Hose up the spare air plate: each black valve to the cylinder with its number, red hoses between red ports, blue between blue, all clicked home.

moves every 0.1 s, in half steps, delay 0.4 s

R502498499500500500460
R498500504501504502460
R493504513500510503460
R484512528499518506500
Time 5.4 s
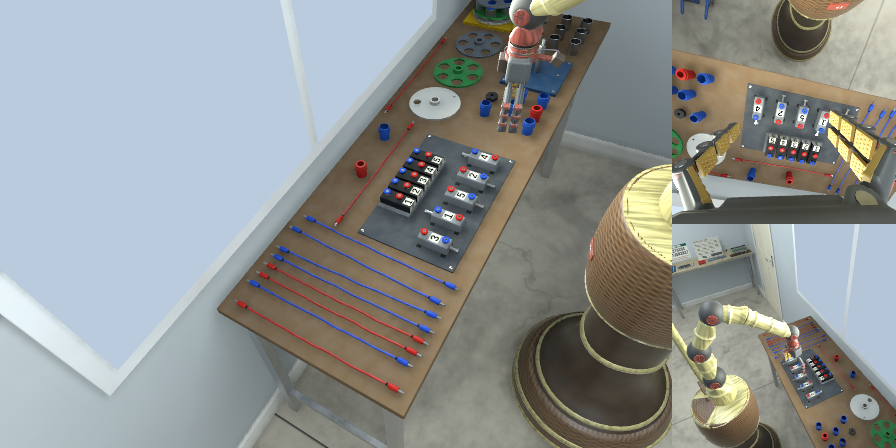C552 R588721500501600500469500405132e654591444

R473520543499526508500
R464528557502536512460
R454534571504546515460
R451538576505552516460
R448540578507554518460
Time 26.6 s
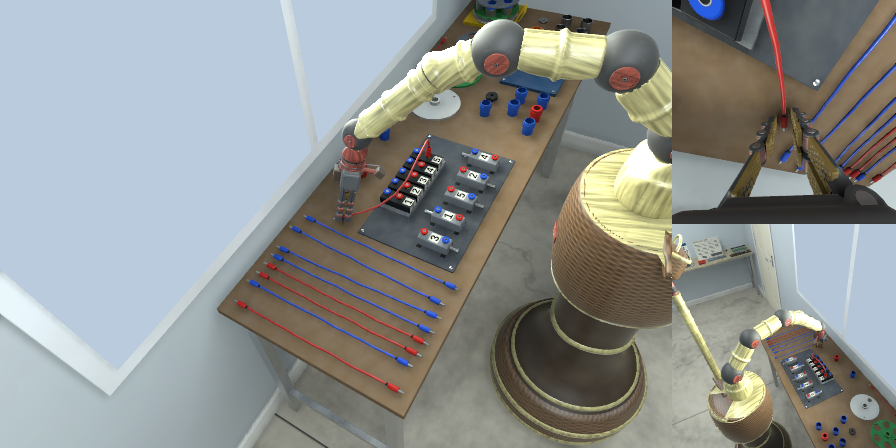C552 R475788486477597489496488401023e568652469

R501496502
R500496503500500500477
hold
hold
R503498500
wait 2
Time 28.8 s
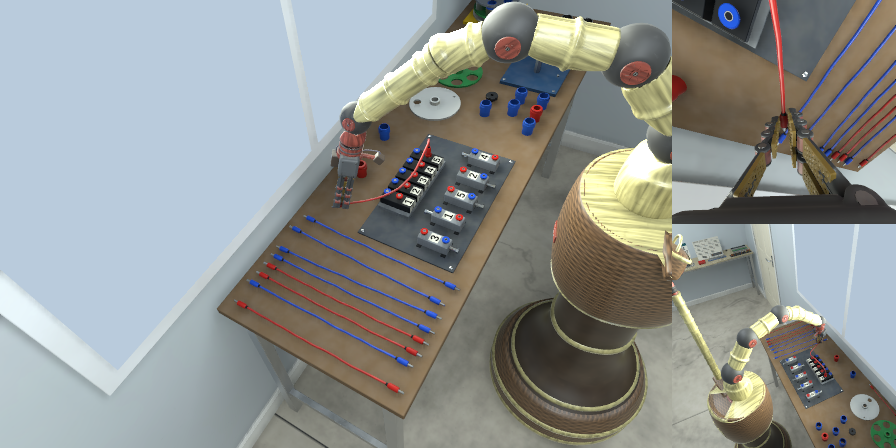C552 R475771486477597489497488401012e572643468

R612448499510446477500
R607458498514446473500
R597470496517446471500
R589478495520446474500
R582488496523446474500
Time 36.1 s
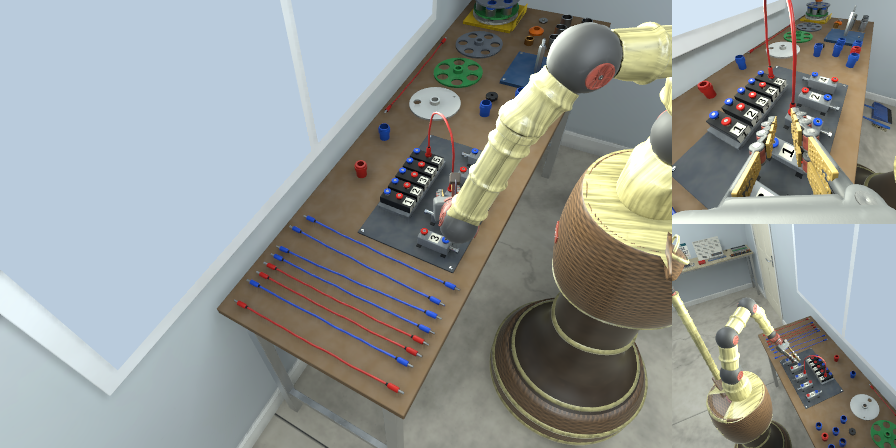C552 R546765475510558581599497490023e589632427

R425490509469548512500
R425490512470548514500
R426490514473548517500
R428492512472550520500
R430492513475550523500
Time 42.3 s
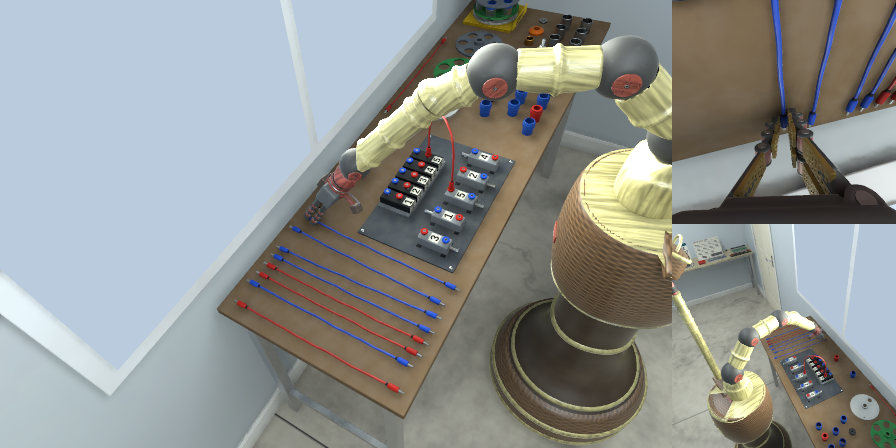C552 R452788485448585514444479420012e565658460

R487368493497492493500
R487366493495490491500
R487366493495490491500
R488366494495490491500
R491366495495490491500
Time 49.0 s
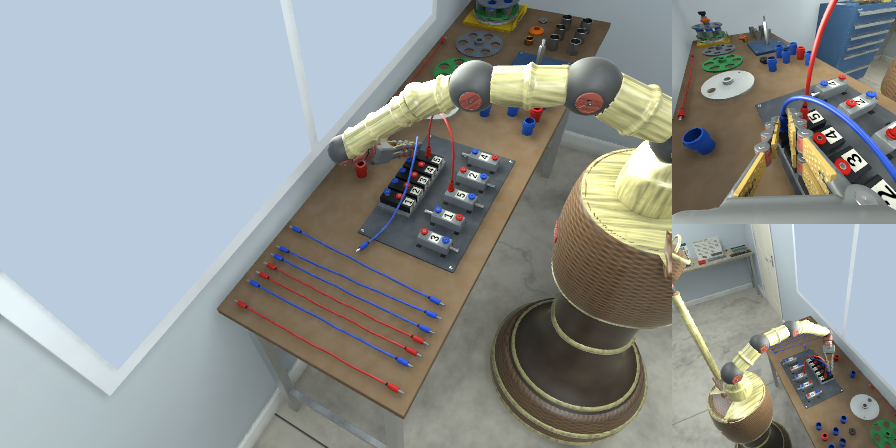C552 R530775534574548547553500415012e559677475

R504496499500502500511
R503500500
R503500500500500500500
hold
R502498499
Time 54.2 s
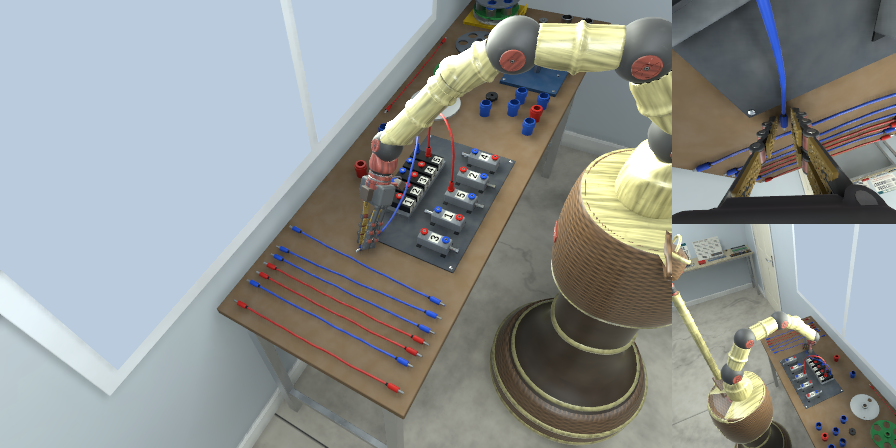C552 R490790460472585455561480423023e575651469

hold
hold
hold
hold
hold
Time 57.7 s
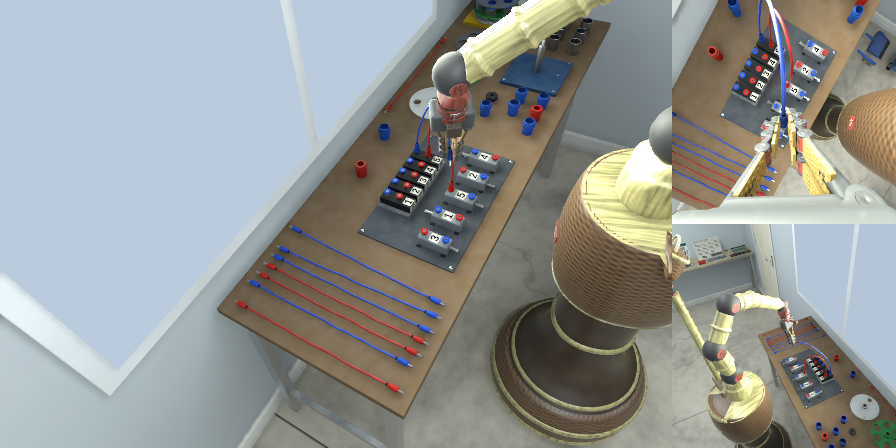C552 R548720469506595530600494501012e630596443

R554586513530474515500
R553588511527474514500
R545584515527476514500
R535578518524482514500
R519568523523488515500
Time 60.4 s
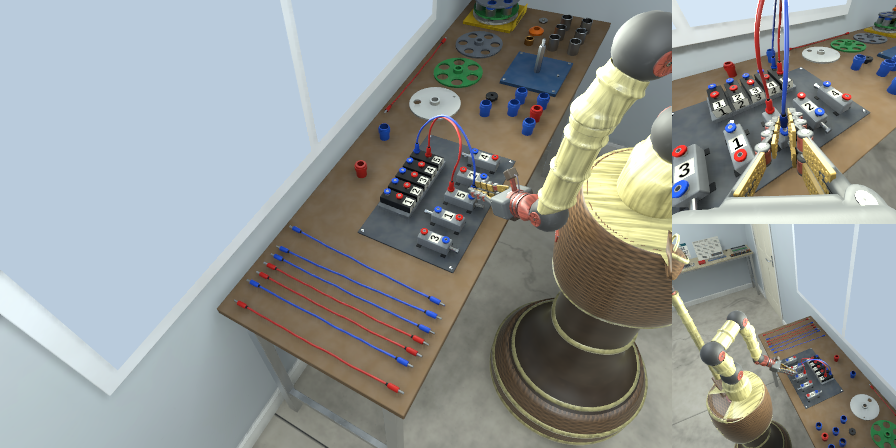C552 R570772482462551577589499545012e616634433

R504516502496500498500
R507522502493498495500
R510528502492498493500
R511532504491500492500
R511530504491500492500
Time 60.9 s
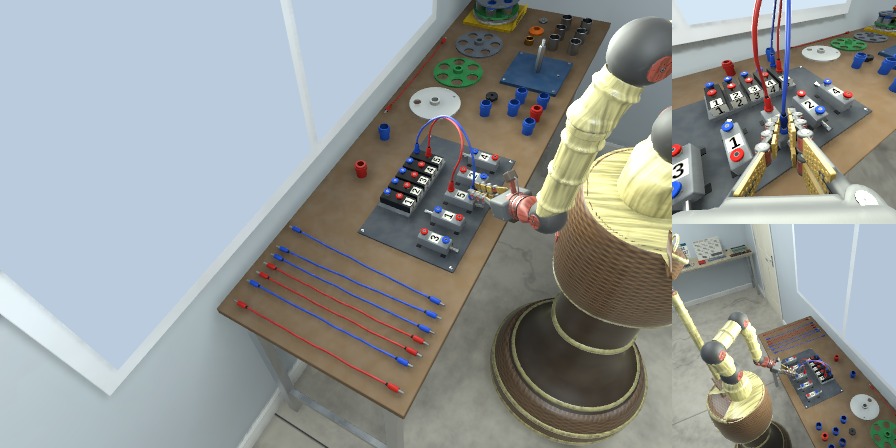C552 R570774482461551577589499545012e615637433

R513530503
R511526504
R507512502495500497500
R501496502499500498500
R501494502500500500500
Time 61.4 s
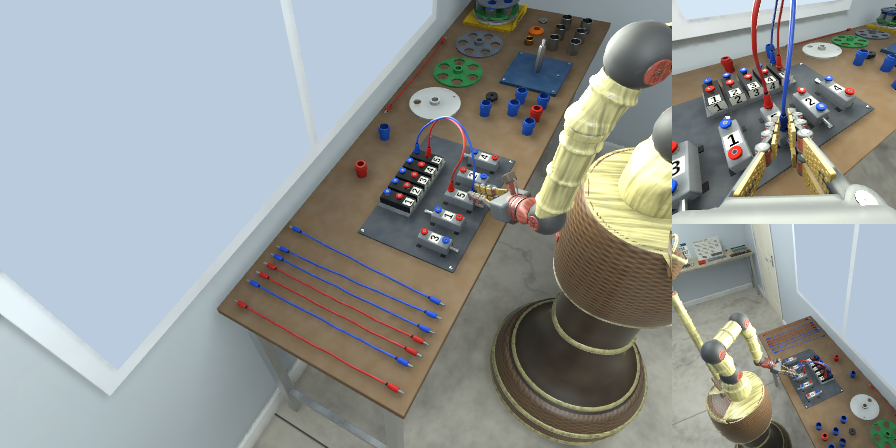C552 R570776482461552576589499546012e614638433

hold
hold
R501496502501500502511
R501500502
hold
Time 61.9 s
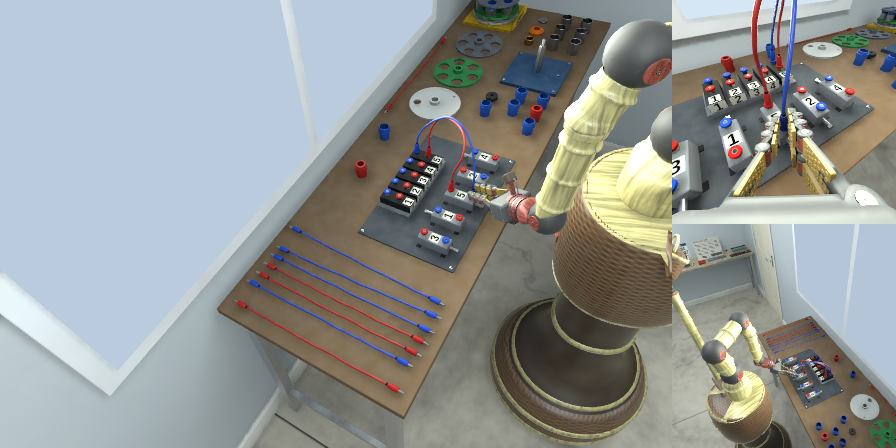C552 R570776482461552576589499546012e615637433

hold
hold
R503498500
R508488491
R513478481
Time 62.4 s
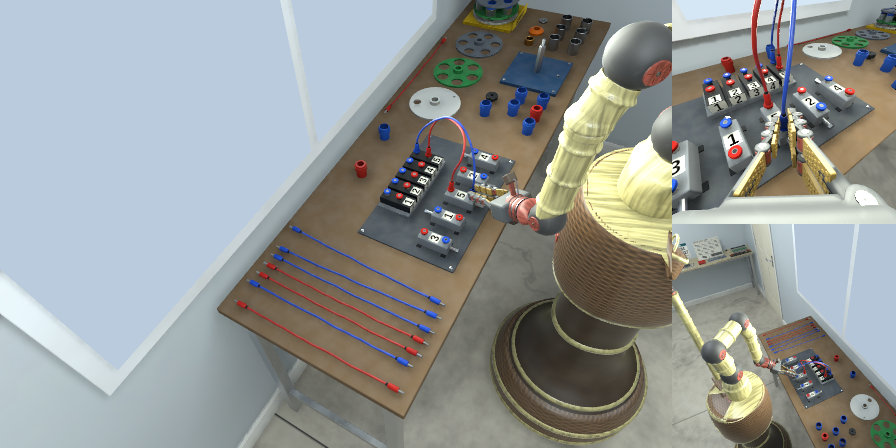C552 R570776482461551577589499546013e614638432

R519468469
R523464461499502498500
R509456451495512497500
R491456448489522493500
R460468463482530491500
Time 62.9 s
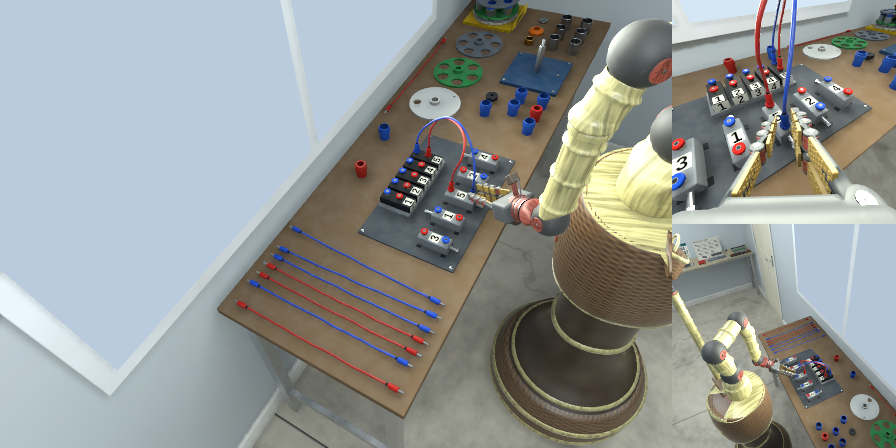C552 R571774479461551577589499546023e616636431

R436484485480538491500
R423492500477542490500
R420494503475542492500
R423490503475542495500
R423490503476544496500
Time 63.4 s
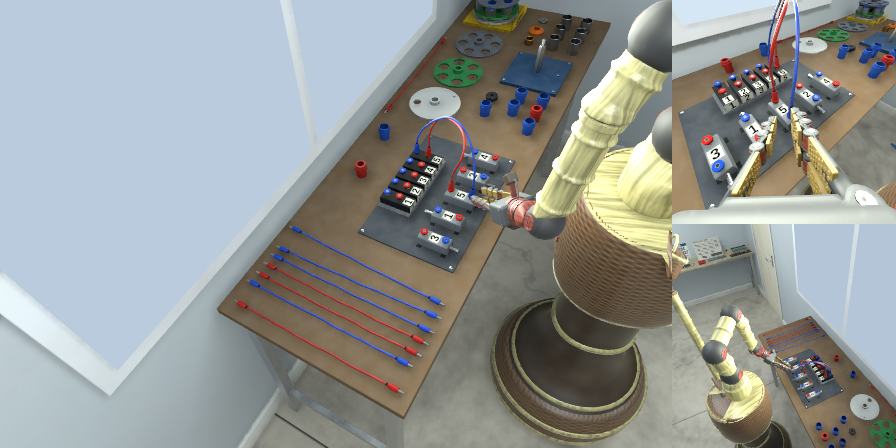C552 R568764468476559577595499531023e618625426

R421490504476544499500
R417492505473546501500
R413492506471548505500
R411492508471550505500
R411492508471550508500
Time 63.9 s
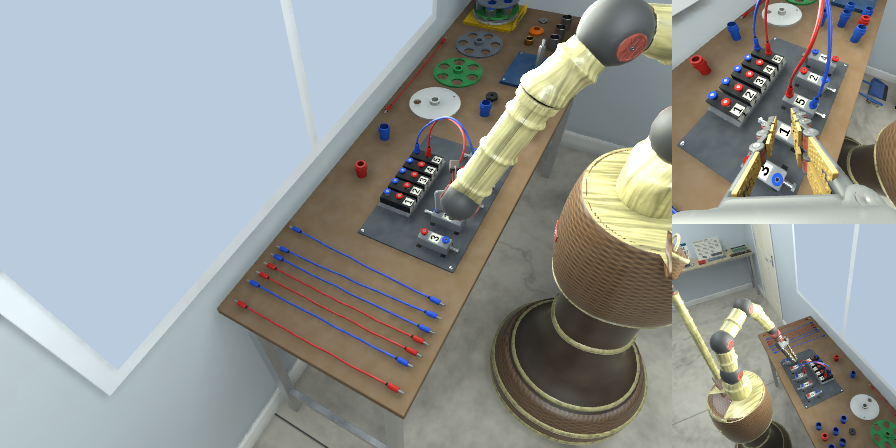C552 R546763469510576565599495491023e601624432

R411492508472552513500
R412492509474552516500
R415492510475552517500
R416494511477552519500
R416494511478552520500
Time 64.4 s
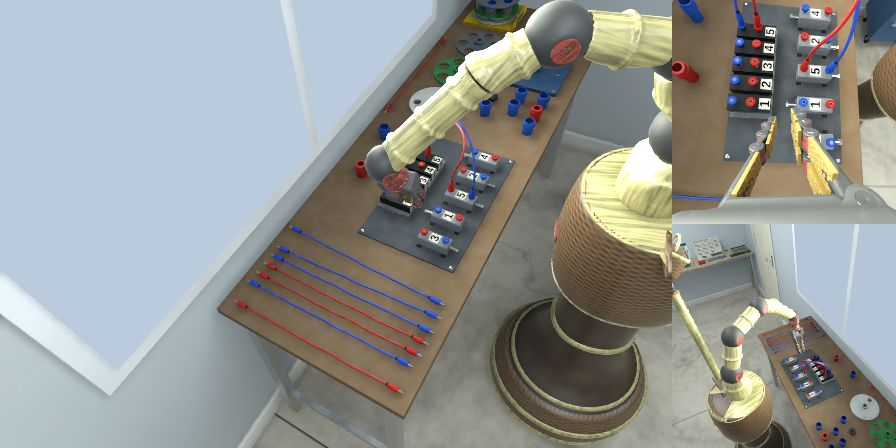C552 R522762471529590534586491450023e584630443

R418494510480552524500
R419494509482554525500
R422496509485554525500
R422496509486554527500
R424500505490554529500
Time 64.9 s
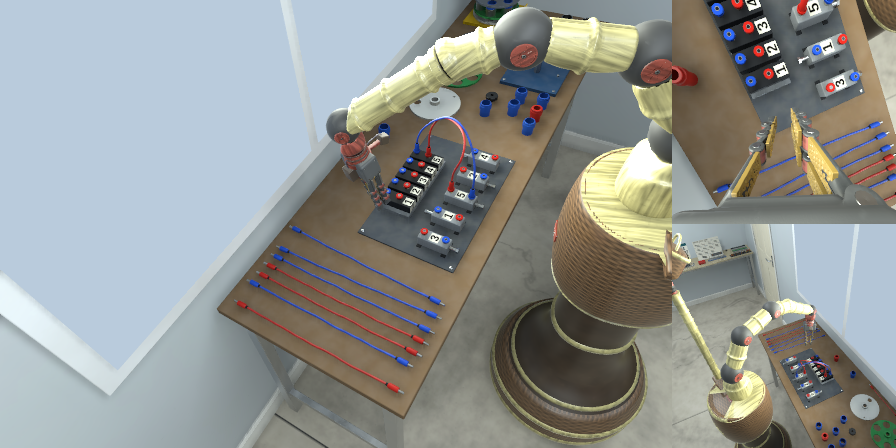C552 R496761474520598498551488415023e573640458

R424500505493554529500
R426502504494554531500
R426504504497554531500
R427506502498554530500
R426504501503554529500
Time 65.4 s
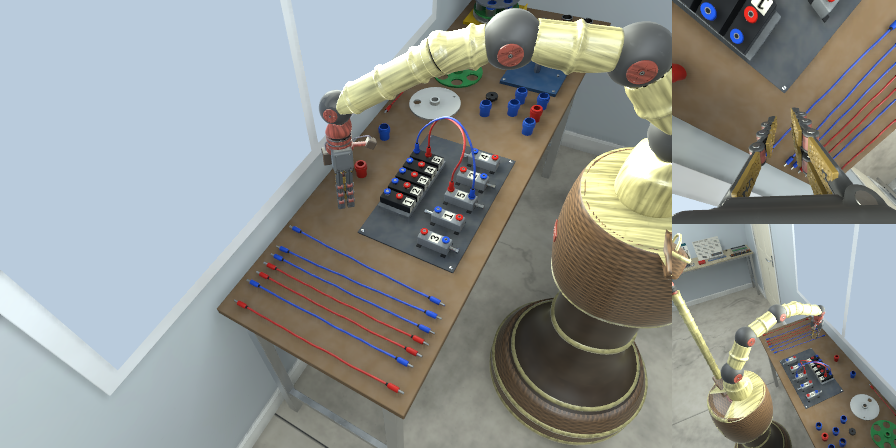C552 R476761476494599484513485402023e571644463

R428508499505554529500
R429512498508554529500
R438526496509548527500
R449536495508540522500
R472544494506524513500
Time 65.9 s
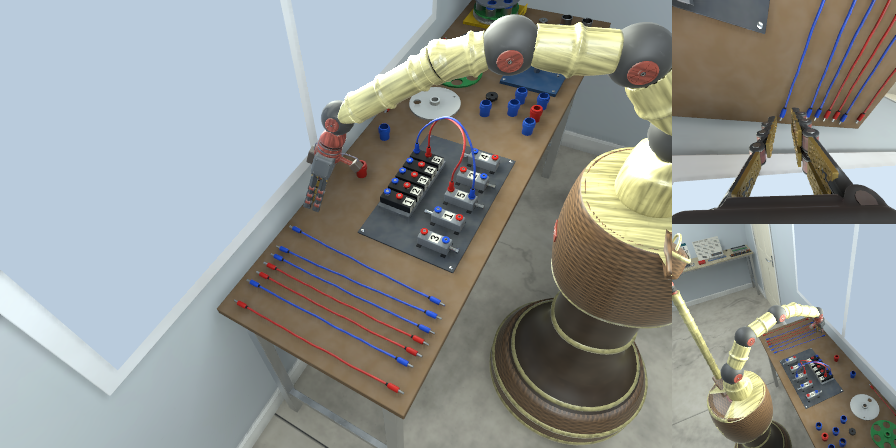C552 R453763478461592496465482408023e570647460

R491542495
R504532499
R506518501
R504504499
hold
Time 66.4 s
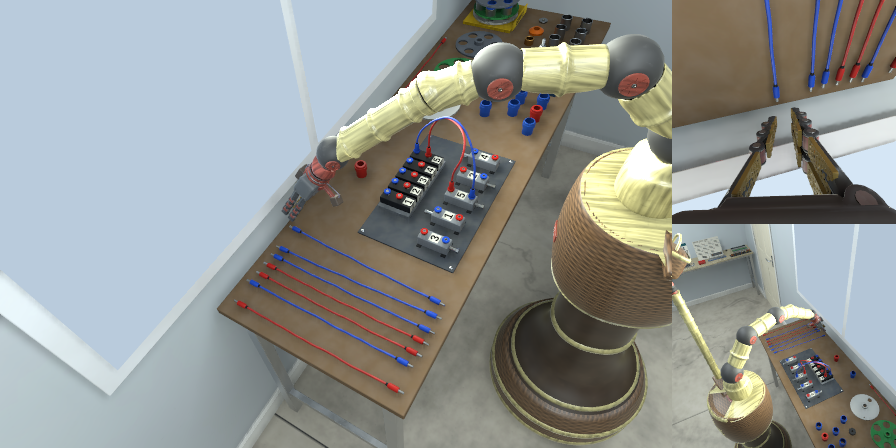C552 R441772477449585514443479420023e565655455

R504498499500502500500
hold
hold
R503510500
R504524499
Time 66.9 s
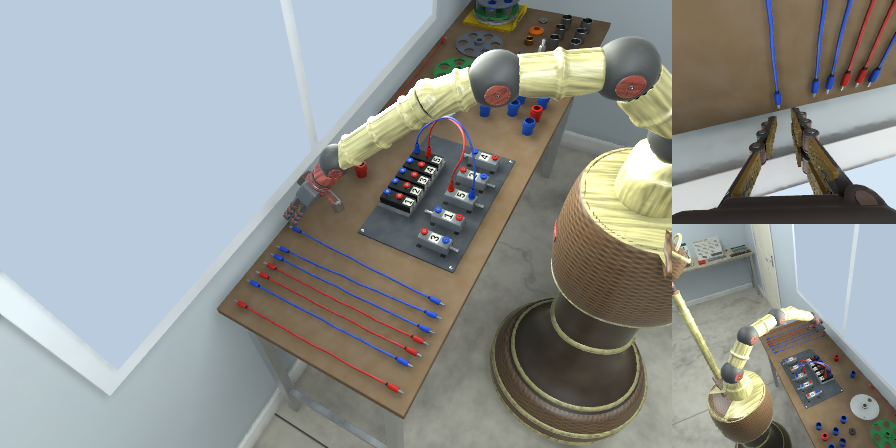C552 R441776477449585515443479420023e564658454

R504542499
R503544497
R504542499
R503530500501502502500
R504520502
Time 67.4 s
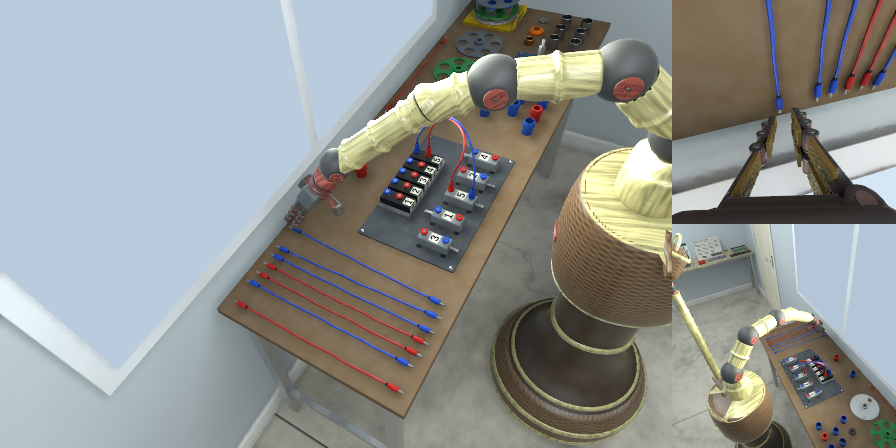C552 R441780477449585515443480421023e564660454

R503510500
R503502500
hold
hold
hold
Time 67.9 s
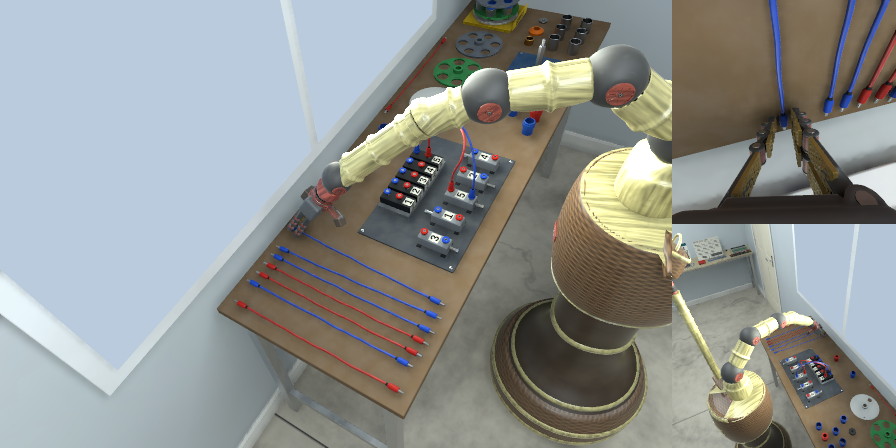C552 R441789476449585516442480421023e562668454

hold
R503502500497500500477
hold
hold
hold
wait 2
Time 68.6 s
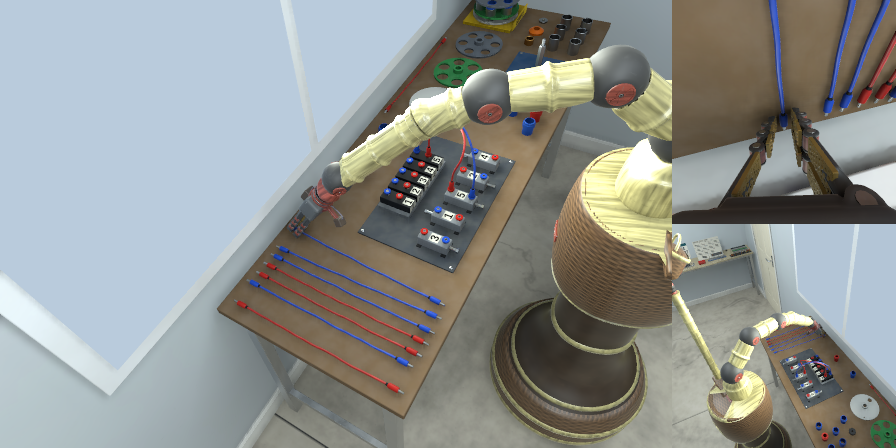C552 R441789476449585516442479421023e561668454

hold
hold
hold
hold
hold
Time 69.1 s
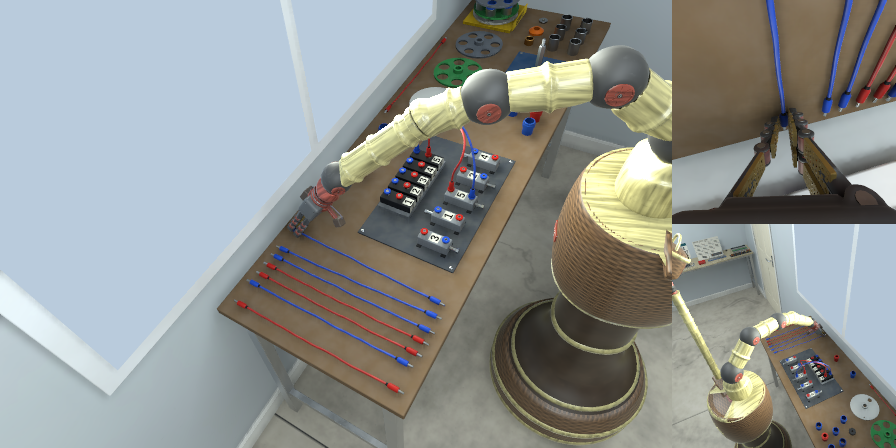C552 R441790476449585515442479421014e561668454

R508500504502500499500
R507496502
R507488502
R504472502
R504452505
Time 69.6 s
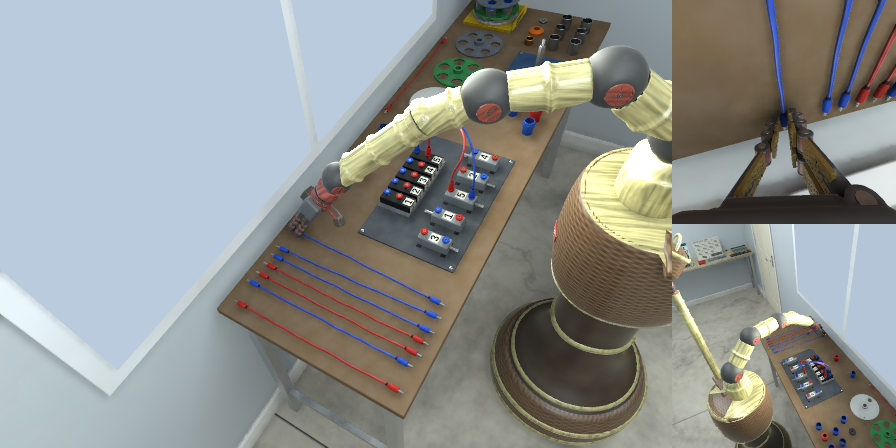C552 R441790476449585515442478421012e561668454

R511432514499498498500
R521416529499494496500
R531404547497492493500
R539400564494490489500
R546398573494488489500
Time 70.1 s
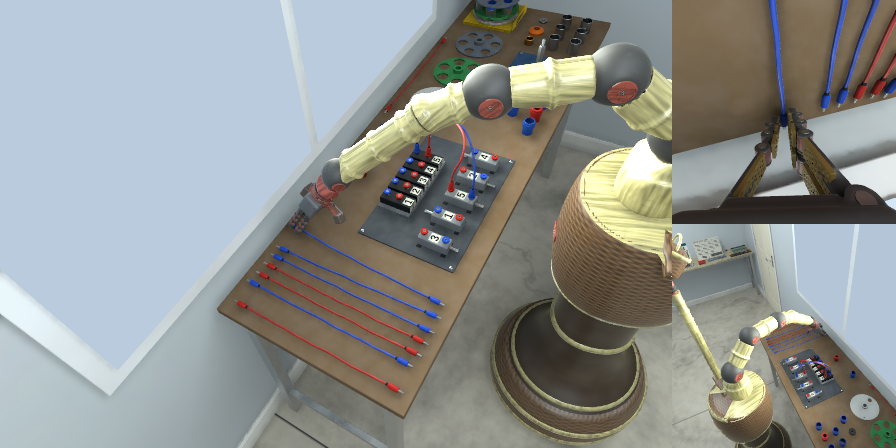C552 R441784477449585515442479421012e563661455

R548398575494486487500
R550400575493486485500
R556406573493482482500
R570420567493476475500
R584438556491468466500
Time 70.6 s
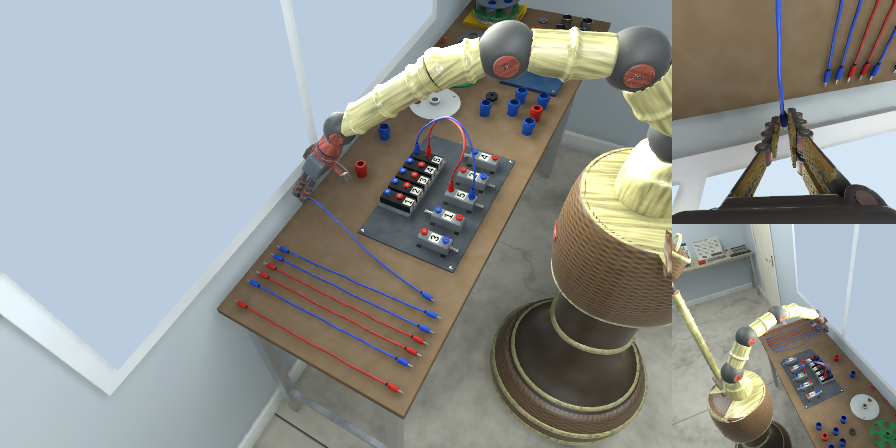C552 R449762489453588509447480418012e570646462

R591466539490462459500
R590496520492458455500
R588522501496458454500
R586538485498458453500
R588544475501460453500
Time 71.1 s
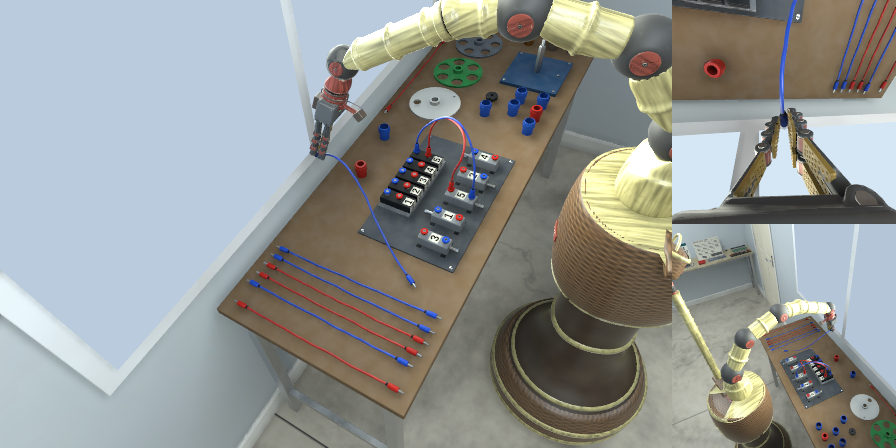C552 R466741506471595496460484410012e578635473

R594544473503460453500
R589536480506460454500
R576524492511460453500
R560514511513460453500
R546504525516460453500
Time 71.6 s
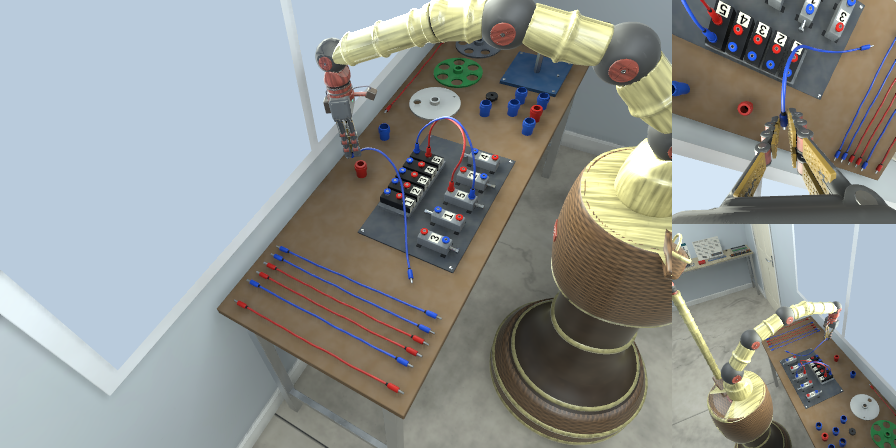C552 R488746506514598488490490401012e572642477

R539500535519462454500
R541504547522464454500
R544516552523470458500
R547530552521478465500
R546540550517486473500
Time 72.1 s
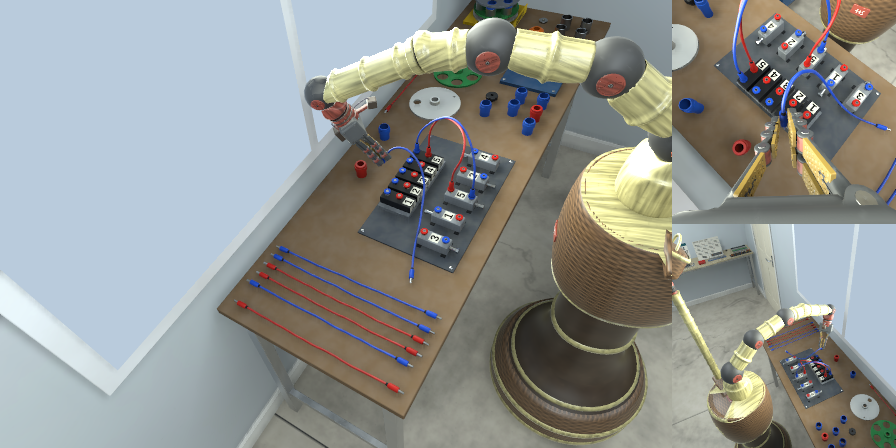C552 R506752506553585509523496403012e563654471

R542544543512492480500
R535538534507496487500
R532532523505498491500
R527522517505500493500
R522516511503500495500
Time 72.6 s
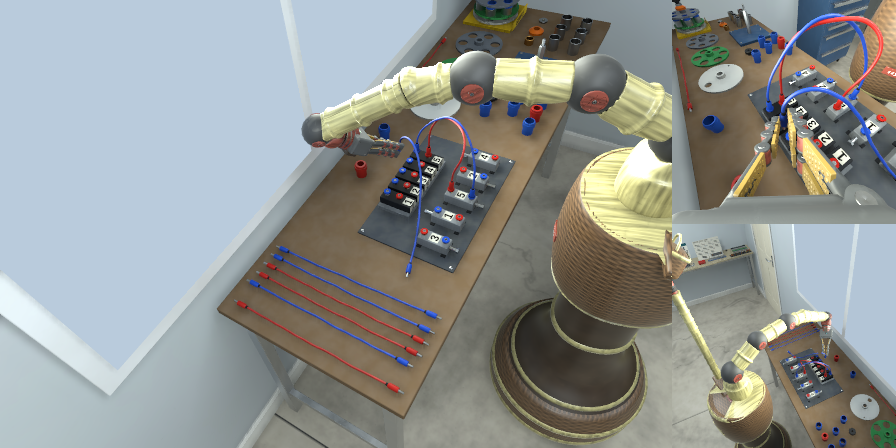C552 R517759520573558537545500410012e557671469

R514508504
R508502501
hold
hold
hold
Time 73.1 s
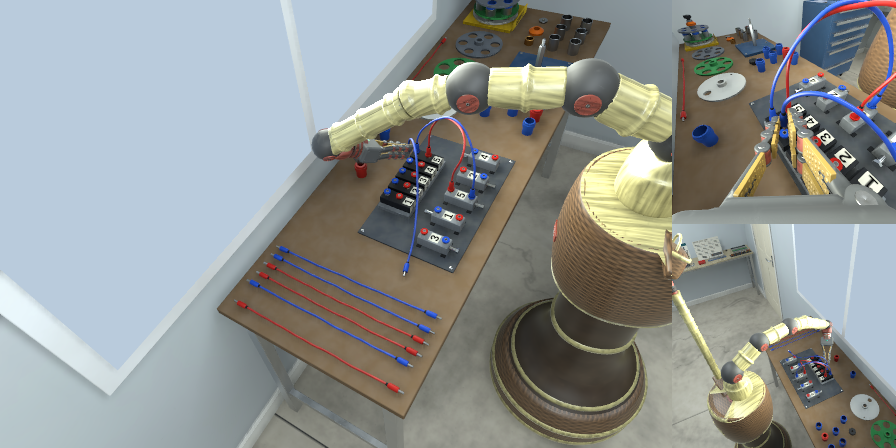C552 R523767524577550539545500411012e557676471

hold
hold
hold
R500506500
R497516500502500499500
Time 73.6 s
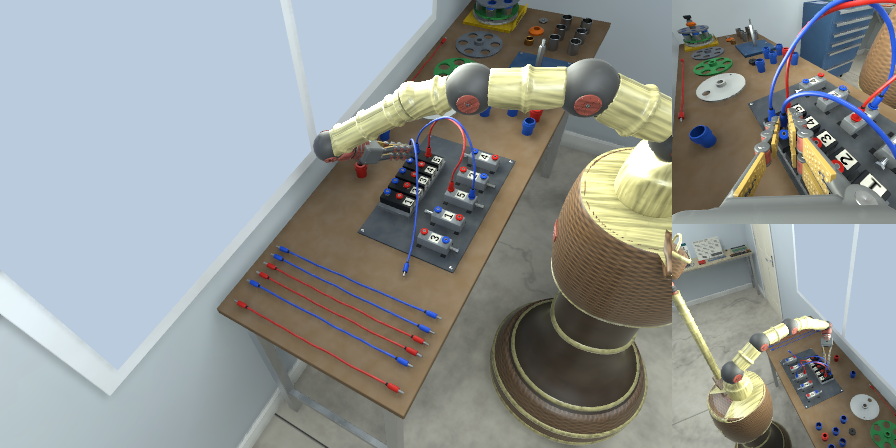C552 R523767524577550540545500411012e557676471

R501518502
R505512503
R508506504
R508506504
R505508503
R503512500
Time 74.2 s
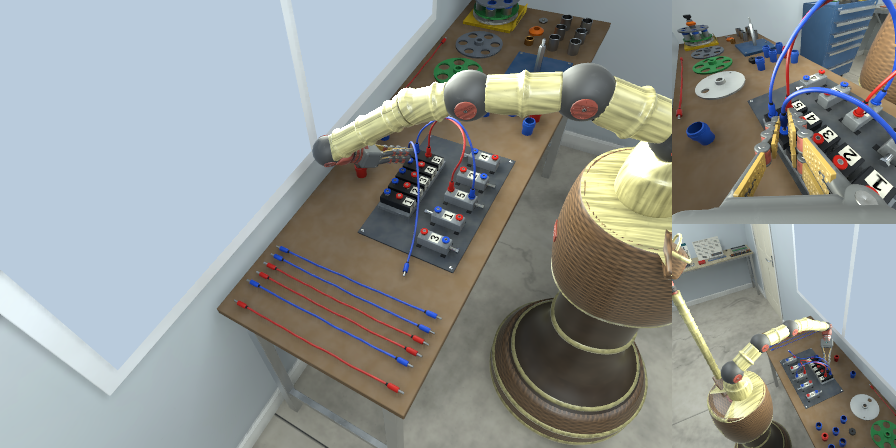C552 R523771525578549540545501411012e556680471

R503514500498500501500
R506518501497498503500
R507528502495498504500
R508532501494500505500
R510538500
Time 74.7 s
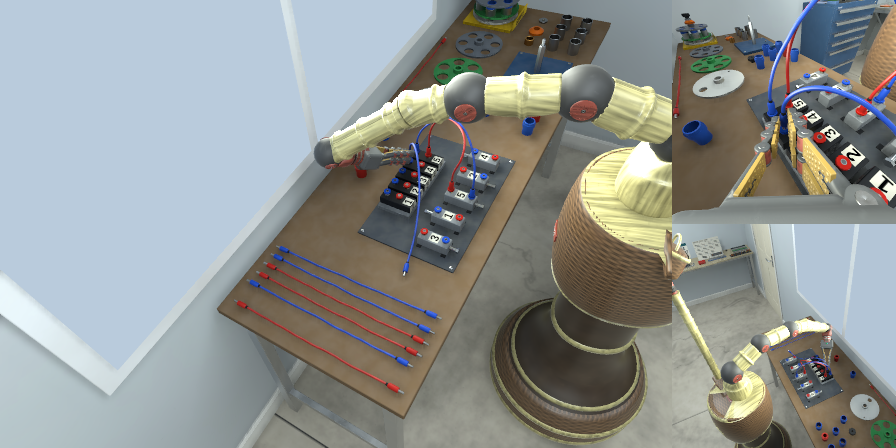C552 R523773525578549540545501411012e556682472

R511542501492500506500
R511540501
R510532500
R507514499497498503500
R503496500500500503500
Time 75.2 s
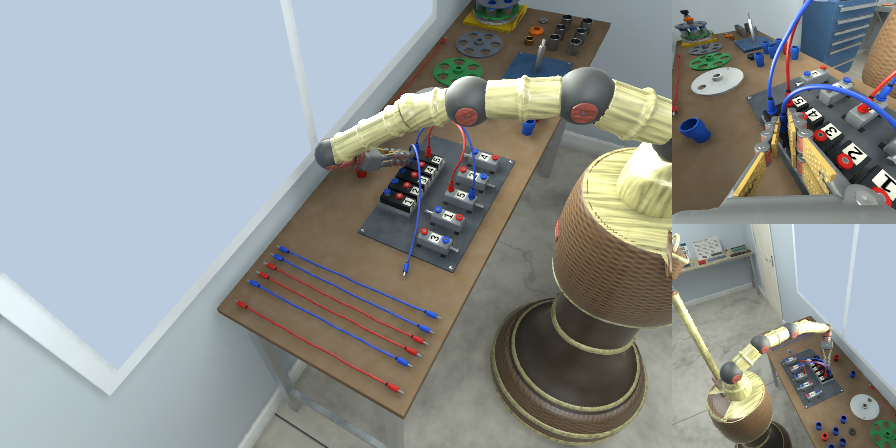C552 R524775525577550540546500411012e555685472

R503492500500500503500
R504492502500500503500
hold
hold
R503496500501500502511
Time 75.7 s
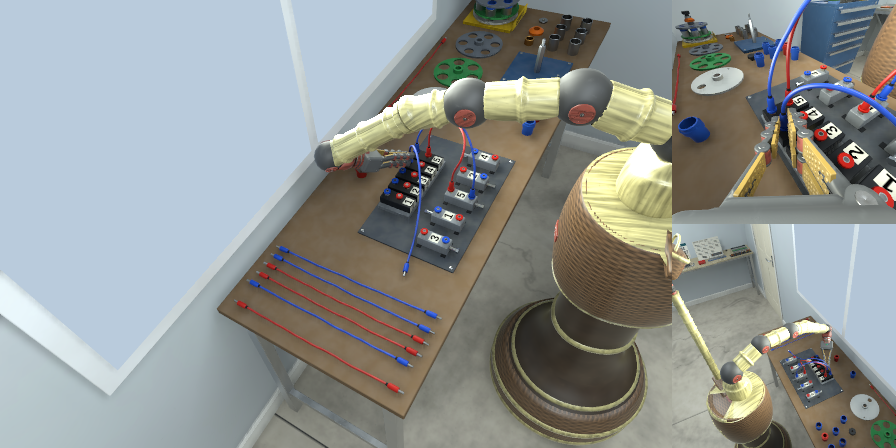C552 R523775525578549539545500411012e555686472

R503498500
hold
hold
hold
R501498502
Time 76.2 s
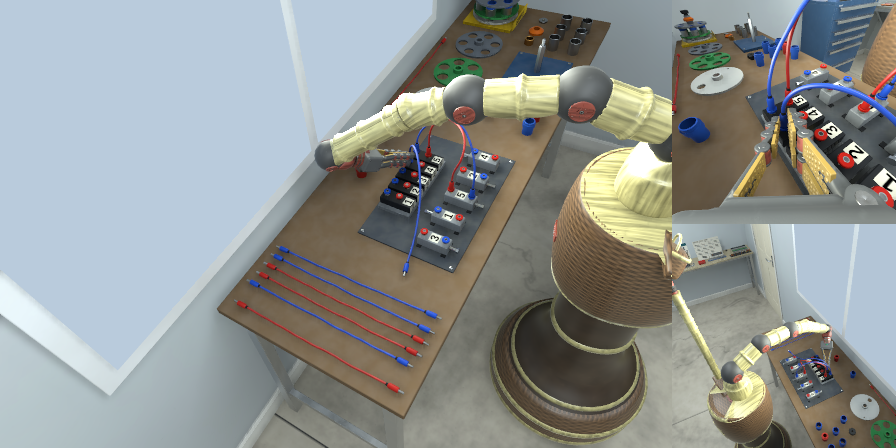C552 R523775525578549540545500411012e556684472

R496488498
R488478492
R478470482
R469466474498498501500
R457458460494496505500
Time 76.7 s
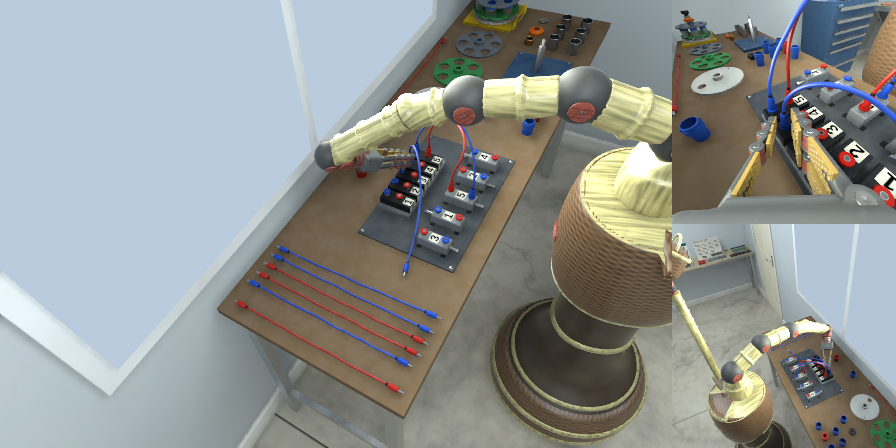C552 R523775525578549540545501411023e555684472

R452452447490494513500
R469464433484488521500
R491476428479482528500
R504486422472480533500
R509488418466480535500
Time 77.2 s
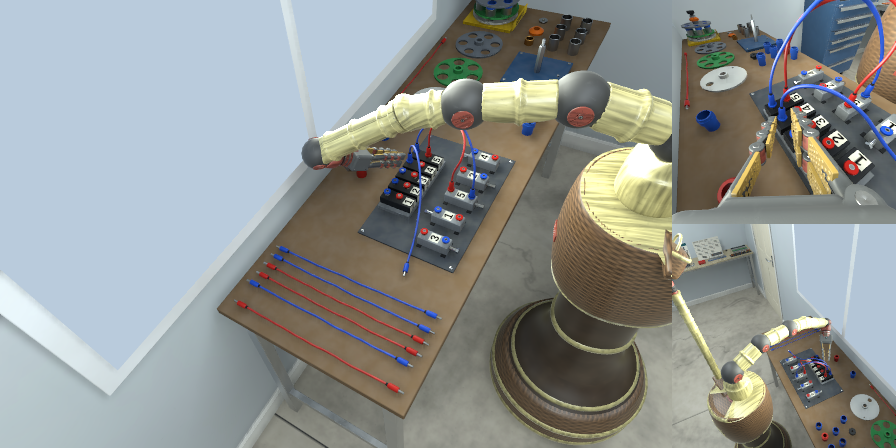C552 R514767518575552540547499412023e554683468

R509490413462480536500
R511490412459478536500
R511490409455478534500
R511490409454480532500
R510490410453480531500
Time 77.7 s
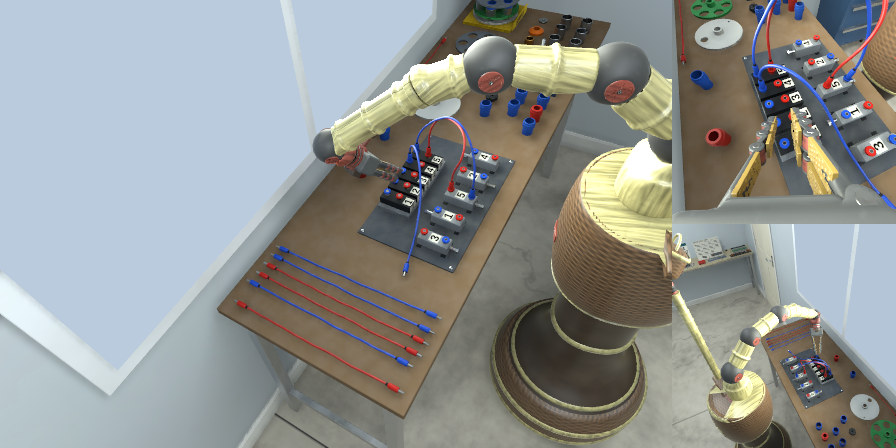C552 R511763495548581534564495423023e565647457

R508494411450480527500
R508496411449480523500
R508500411448480522500
R509506413447482520500
R509510413445482518500
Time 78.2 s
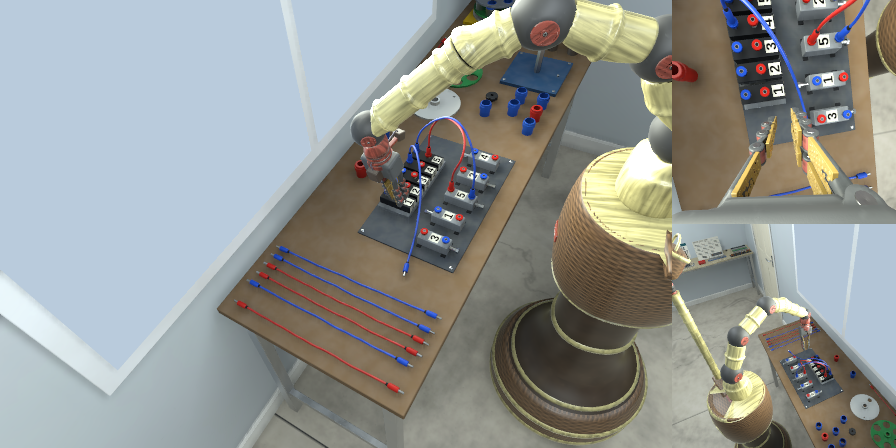C552 R513761472519598508579489439023e580628454

R506516418446484516500
R505530429453486512500
R503542449465490508500
R501542473480494504500
R502534493
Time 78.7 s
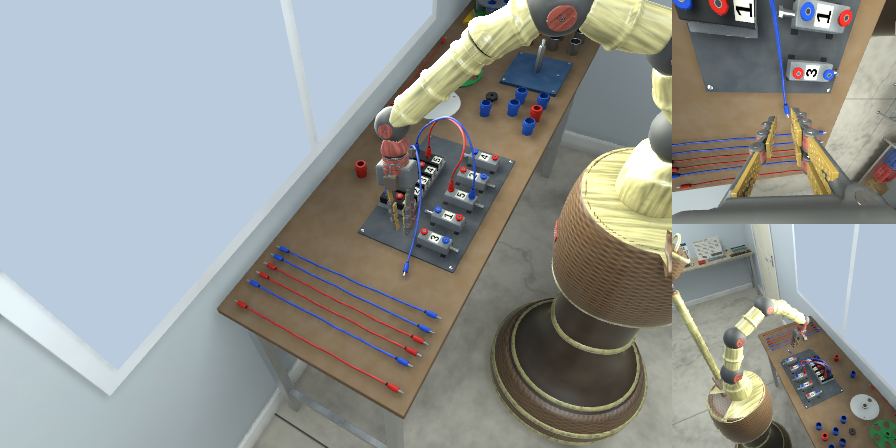C552 R515764446503592462591481463023e586625457

R503524500
R504514502
hold
hold
hold
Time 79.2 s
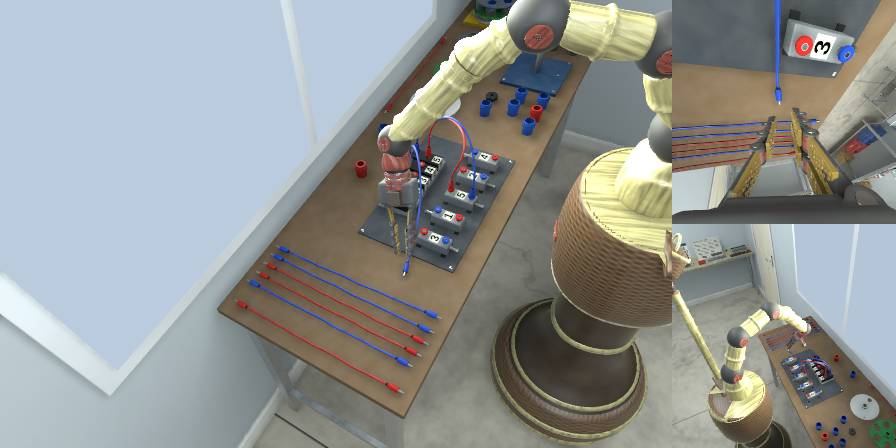C552 R515773439503585447593479470023e581633460

hold
R504512502
R506528501
R509544498
R507550499
R507548499
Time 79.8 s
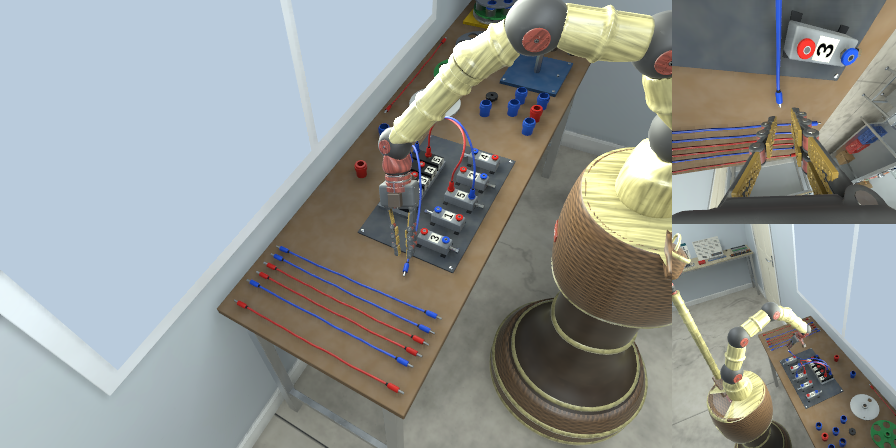C552 R515775439502585447593479470023e580635460

R504536502
R501522502
R504512502
hold
R506502501
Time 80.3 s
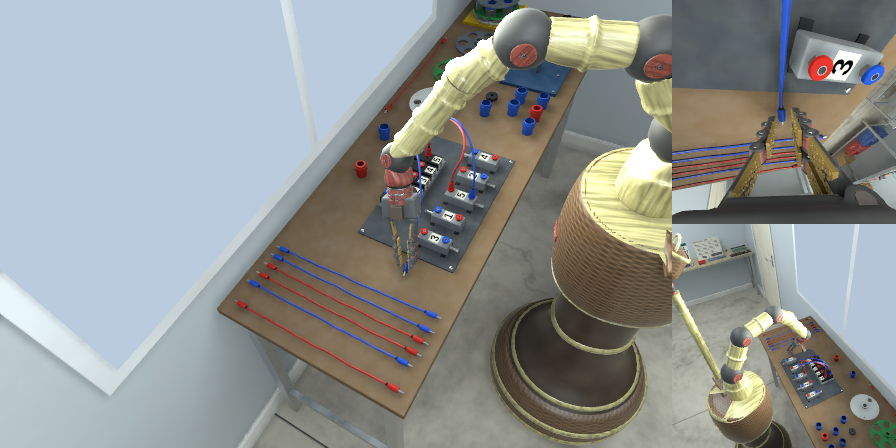C552 R516787439503585447593479471023e576643461

hold
hold
hold
R506502501500500500477
hold
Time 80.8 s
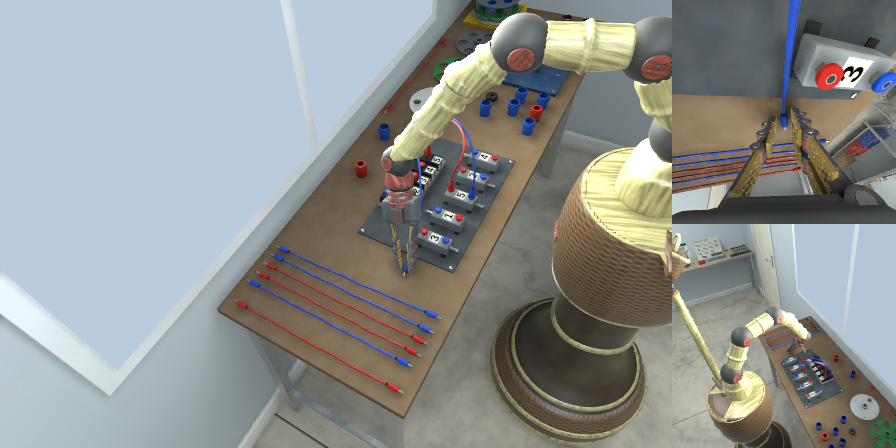C552 R516789439502585447593480470023e575645461

hold
hold
hold
hold
hold
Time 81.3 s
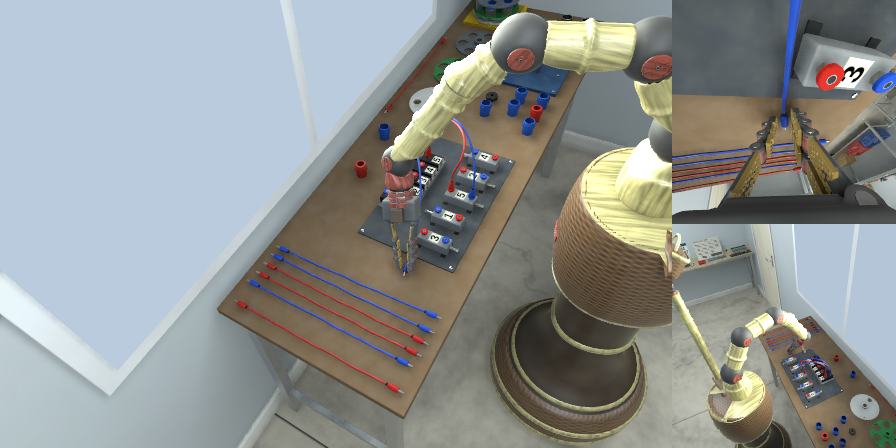C552 R516790439501585447593480470023e575645461

hold
hold
hold
hold
hold
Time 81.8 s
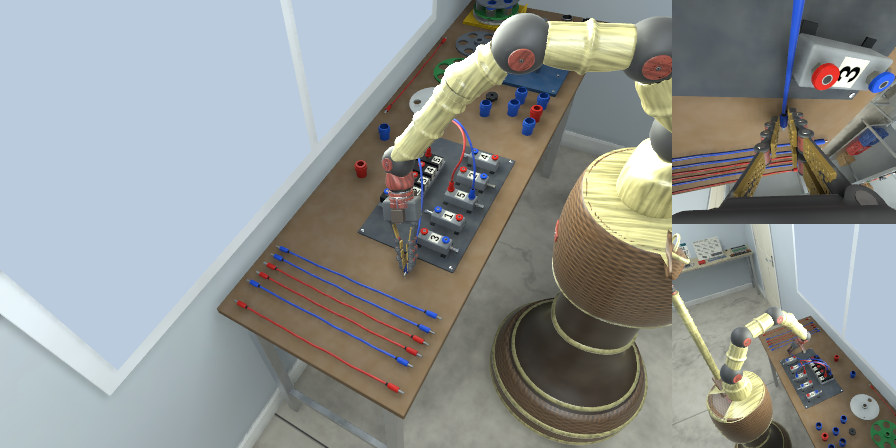C552 R517790439503585447593479470013e575645461

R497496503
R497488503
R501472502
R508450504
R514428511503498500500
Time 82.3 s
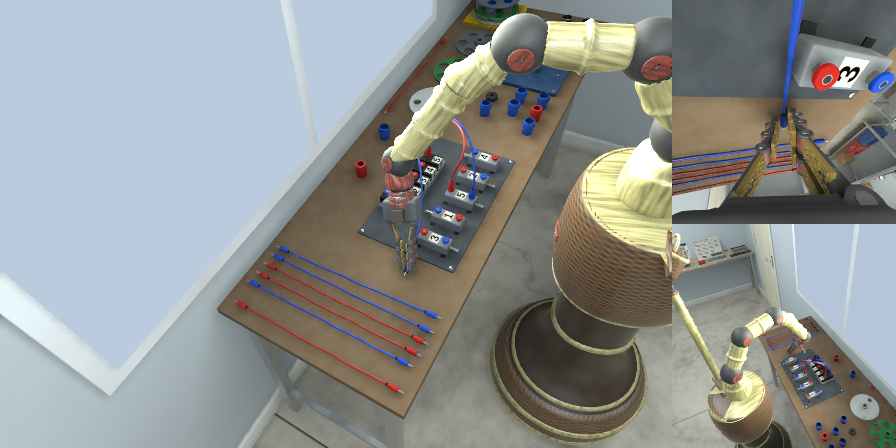C552 R516789439502585447593479470012e575645461

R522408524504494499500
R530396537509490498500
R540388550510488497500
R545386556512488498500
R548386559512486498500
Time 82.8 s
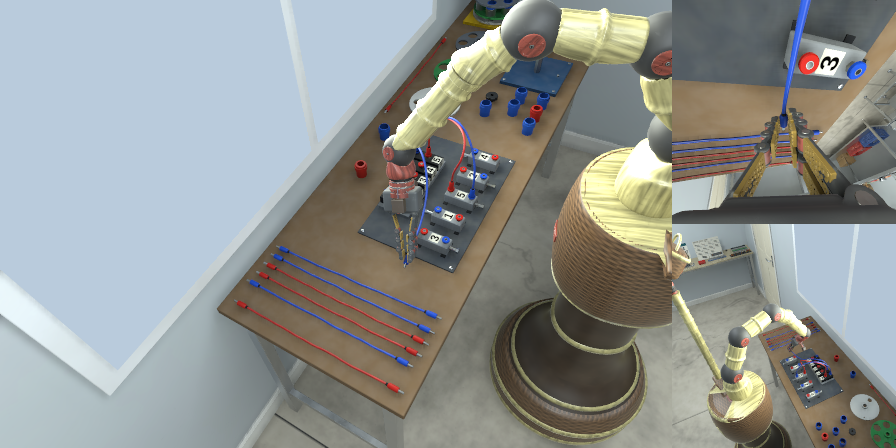C552 R518776441502586449594481471014e582634461

R548386559513486497500
R547386558513486497500
R546386560513486497500
R549388561514486499500
R554396567519484498500
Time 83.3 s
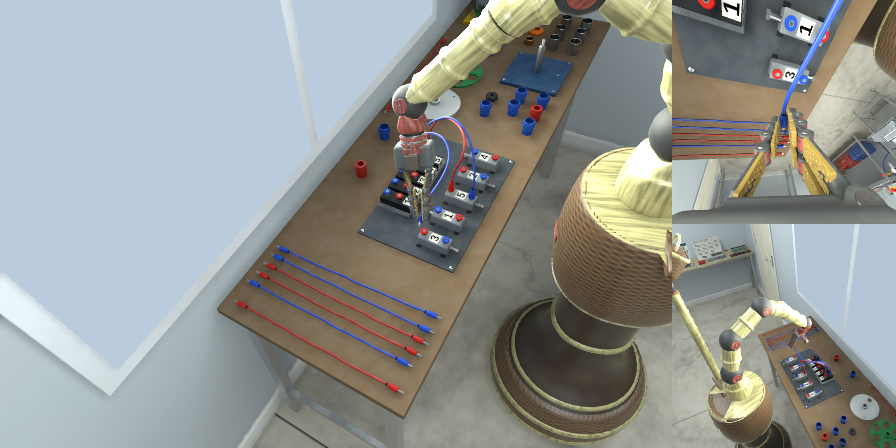C552 R528750454506590457596483478013e596617460

R559404573523480500500
R568426581530474502500
R576450590539468504500
R582482595546466506500
R581512597549466509500
